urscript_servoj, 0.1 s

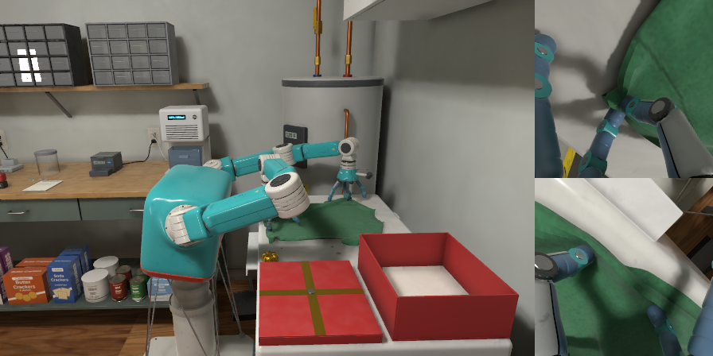R joints 116 46 -69 123 115 -89 18, 317 -70 15, -1 0 -100, 8 100 0, 70, tips 0 -41 123, 96 0 108, 0 42 123, -96 0 109. L joints 109 33 -71 43 -85 101 -45, 636 163 21, 1 -1 -100, 19 -98 1, 0, tips 0 5 123, 75 0 122, 0 -7 125, -76 0 122. Torso joints 216. Base. Camera 306 -1214 529, 0 96 -29, 100 -1 -2
servoj([2.0196, 0.8066, -1.1981, 2.1501, 2.0054, -1.5527, 0.3148]) # right
rq_move(114) # right
set_thumb([0.000, -0.041, 0.123]) # right
set_index([0.096, 0.000, 0.108]) # right
set_middle([0.000, 0.042, 0.123]) # right
set_ring([-0.096, 0.000, 0.109]) # right
servoj([1.9005, 0.5785, -1.2337, 0.7546, -1.4822, 1.7710, -0.7854]) # left
rq_move(255) # left
set_thumb([0.000, 0.005, 0.123]) # left
set_index([0.075, 0.000, 0.122]) # left
set_middle([0.000, -0.007, 0.125]) # left
set_ring([-0.076, 0.000, 0.122]) # left
set_torso([0.216])
set_base([0.000, 0.000, 0.0000])

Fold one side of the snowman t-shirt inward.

servoj([2.0237, 0.8053, -1.1945, 2.1555, 2.0119, -1.5517, 0.3238]) # right
rq_move(121) # right
set_thumb([0.000, -0.038, 0.123]) # right
set_index([0.097, 0.000, 0.108]) # right
set_middle([0.000, 0.038, 0.123]) # right
set_thumb([0.000, -0.030, 0.088]) # left
set_index([0.076, 0.000, 0.121]) # left
set_middle([0.000, 0.038, 0.064]) # left
set_ring([-0.075, 0.000, 0.122]) # left
set_base([0.000, 0.000, 0.0004])
